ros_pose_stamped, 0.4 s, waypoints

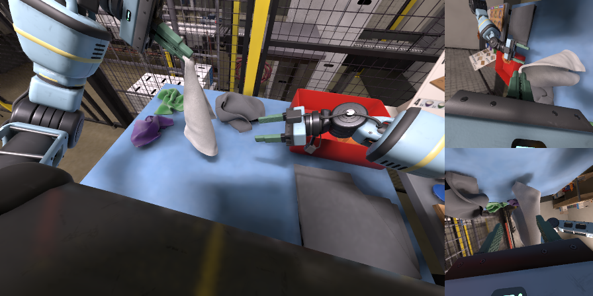R 523 -20 158, 2 91 -40, -100 2 0, 70. L 503 182 359, 0 -80 -60, -1 60 -80, 2. Base. Head 14 54. Camera 184 18 502, 56 14 -81, 25 -97 0
right_pose: {position: {x: 0.5229, y: -0.0201, z: 0.1580}, orientation: {x: -0.586, y: 0.599, z: 0.380, w: 0.392}}
right_gripper: {position: 0.0700}
left_pose: {position: {x: 0.5031, y: 0.1823, z: 0.3594}, orientation: {x: 0.004, y: -0.895, z: 0.446, w: 0.001}}
left_gripper: {position: 0.0024}
base: {forward: 0.0000, left: 0.0000, turn_left: 0.000}
head: {pan: 0.251, tilt: 0.951}

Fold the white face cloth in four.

right_pose: {position: {x: 0.5435, y: 0.0190, z: 0.1619}, orientation: {x: -0.588, y: 0.591, z: 0.389, w: 0.392}}
right_gripper: {position: 0.0530}
left_pose: {position: {x: 0.5032, y: 0.1826, z: 0.3595}, orientation: {x: 0.004, y: -0.895, z: 0.446, w: 0.001}}
left_gripper: {position: 0.0010}
base: {forward: 0.0000, left: 0.0001, turn_left: 0.000}
